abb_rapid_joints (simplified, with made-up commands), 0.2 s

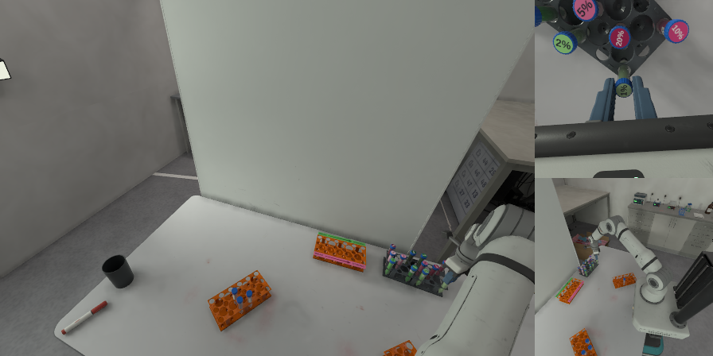R joints 37 61 73 0 45 -67, 587 -400 100, 1 -1 -100, 50 -87 1, 19. Torso joints 574. Base. Camera 11 165 872, 81 14 -57, 18 -98 0
MoveAbsJ [37.2,60.9,73.5,-0.1,45.1,-67.0], v10, fine, tool0;
g_MoveTo 19.2;
Set_torso [573.6];
Set_base [0.0,0.0,0.0];

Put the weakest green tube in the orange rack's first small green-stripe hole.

MoveAbsJ [37.2,58.1,74.1,-0.1,47.2,-67.0], v150, fine, tool0;
g_MoveTo 14.4;
